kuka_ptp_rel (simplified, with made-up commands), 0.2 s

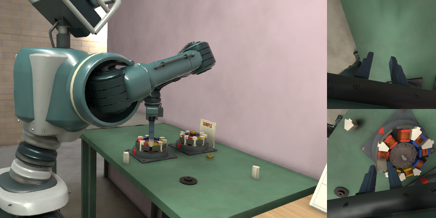R joints 109 6 -112 95 -73 69 123, 406 35 926, 1 0 -100, 64 77 1, 24. L joints 117 71 -119 108 -83 84 -89, 417 367 952, 0 0 -100, 84 -54 1, 35. Torso joints 366. Base. Camera -286 -784 1206, 67 73 -16, 74 -67 5

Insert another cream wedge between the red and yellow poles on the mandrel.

R: PTP_REL {A1 -1.23, A2 -0.27, A3 -1.04, A4 -0.13, A5 -1.19, A6 -1.18, A7 0.27}
R: GRIP(0.0)
L: PTP_REL {A1 -0.07, A2 -0.11, A3 -0.01, A4 -0.15, A5 0.04, A6 -0.04, A7 -0.05}
